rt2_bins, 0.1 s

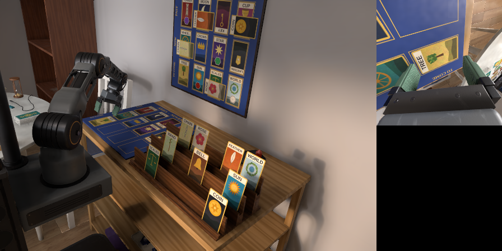R 413 402 60, -42 1 -91, -91 1 42, 94. Base. Camera -162 -832 635, 62 65 -44, 75 -66 6

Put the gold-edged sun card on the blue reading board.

0 128 128 128 128 128 128 0 128 128 128
